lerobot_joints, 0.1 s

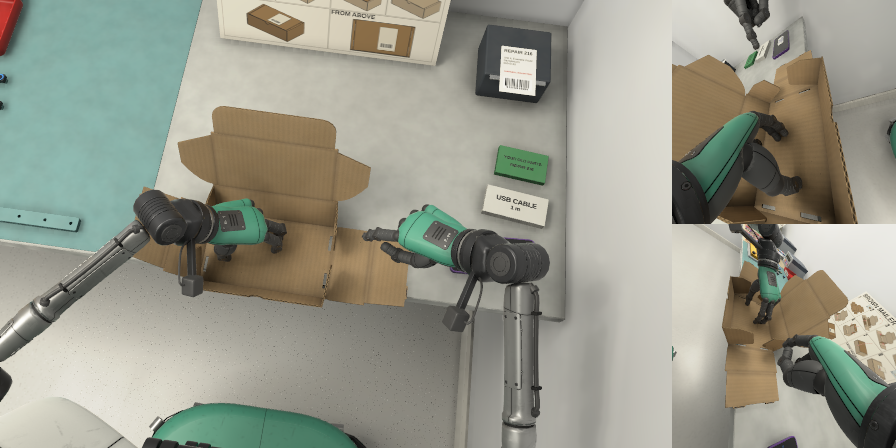R joints 12 34 0 105 72 -81 -48, 452 -228 906, 6 14 -99, 48 87 15, 0, tips 32 78 94, 29 110 121, 5 40 64, -10 37 59, -22 38 54. L joints 30 26 -43 96 52 -63 -26, 451 22 817, 0 -1 -100, -42 91 -1, 65, tips 15 -5 124, 24 -86 125, 7 -85 125, -10 -41 64, -21 -39 58. Torso joints 306. Base. Camera 148 -140 1829, 34 2 -94, 14 -99 3
{"right_j1.pos": 11.5, "right_j2.pos": 34.1, "right_j3.pos": -0.1, "right_j4.pos": 104.9, "right_j5.pos": 71.8, "right_j6.pos": -80.7, "right_j7.pos": -48.4, "right_grip.pos": 0, "right_thumb_x.pos": 32.4, "right_thumb_y.pos": 78.3, "right_thumb_z.pos": 94.4, "right_index_x.pos": 29.2, "right_index_y.pos": 110.2, "right_index_z.pos": 121.4, "right_middle_x.pos": 5.5, "right_middle_y.pos": 40.1, "right_middle_z.pos": 64.2, "right_ring_x.pos": -9.6, "right_ring_y.pos": 37.5, "right_ring_z.pos": 58.8, "right_little_x.pos": -22.1, "right_little_y.pos": 37.7, "right_little_z.pos": 54.2, "left_j1.pos": 29.5, "left_j2.pos": 25.7, "left_j3.pos": -43.4, "left_j4.pos": 95.8, "left_j5.pos": 51.9, "left_j6.pos": -63.5, "left_j7.pos": -26.3, "left_grip.pos": 68, "left_thumb_x.pos": 14.7, "left_thumb_y.pos": -5.1, "left_thumb_z.pos": 124.0, "left_index_x.pos": 23.9, "left_index_y.pos": -85.9, "left_index_z.pos": 125.3, "left_middle_x.pos": 6.5, "left_middle_y.pos": -85.3, "left_middle_z.pos": 124.5, "left_ring_x.pos": -9.8, "left_ring_y.pos": -40.8, "left_ring_z.pos": 64.4, "left_little_x.pos": -21.4, "left_little_y.pos": -39.2, "left_little_z.pos": 58.3, "t1.pos": 305.9, "forward.pos": 0.0, "left.pos": 0.0, "turn_left.pos": 0.0}

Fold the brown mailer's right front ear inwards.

{"right_j1.pos": 20.9, "right_j2.pos": 32.8, "right_j3.pos": -1.6, "right_j4.pos": 91.1, "right_j5.pos": 78.7, "right_j6.pos": -83.1, "right_j7.pos": -60.7, "right_grip.pos": 0, "right_thumb_x.pos": 32.4, "right_thumb_y.pos": 78.0, "right_thumb_z.pos": 95.2, "right_index_x.pos": 29.8, "right_index_y.pos": 109.8, "right_index_z.pos": 121.4, "right_middle_x.pos": 5.4, "right_middle_y.pos": 40.1, "right_middle_z.pos": 64.1, "right_ring_x.pos": -9.7, "right_ring_y.pos": 37.7, "right_ring_z.pos": 59.1, "right_little_x.pos": -22.1, "right_little_y.pos": 37.7, "right_little_z.pos": 54.5, "left_j1.pos": 29.1, "left_j2.pos": 25.5, "left_j3.pos": -43.9, "left_j4.pos": 94.2, "left_j5.pos": 51.7, "left_j6.pos": -62.7, "left_j7.pos": -27.2, "left_grip.pos": 68, "left_thumb_x.pos": 14.8, "left_thumb_y.pos": -7.3, "left_thumb_z.pos": 124.5, "left_index_x.pos": 23.9, "left_index_y.pos": -86.7, "left_index_z.pos": 124.8, "left_middle_x.pos": 6.5, "left_middle_y.pos": -87.0, "left_middle_z.pos": 124.9, "left_ring_x.pos": -9.8, "left_ring_y.pos": -40.9, "left_ring_z.pos": 64.4, "left_little_x.pos": -21.1, "left_little_y.pos": -39.2, "left_little_z.pos": 58.4, "t1.pos": 305.4, "forward.pos": -0.1, "left.pos": 0.0, "turn_left.pos": 0.0}
